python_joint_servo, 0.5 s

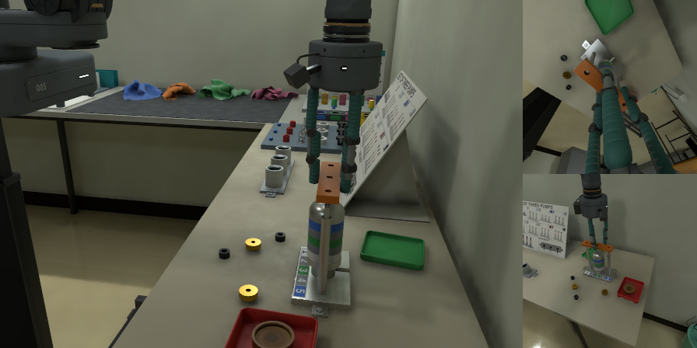R joints 0 7 50 79 -16 60 -113, 658 -53 186, 0 0 -100, 100 0 0, 47. Torso joints 864. Base. Camera 658 -694 429, -17 92 -36, 98 18 1
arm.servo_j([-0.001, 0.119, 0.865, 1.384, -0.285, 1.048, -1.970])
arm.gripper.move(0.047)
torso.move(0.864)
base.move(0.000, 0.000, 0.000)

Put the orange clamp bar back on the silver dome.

arm.servo_j([-0.002, 0.120, 0.892, 1.387, -0.274, 1.012, -1.960])
arm.gripper.move(0.042)
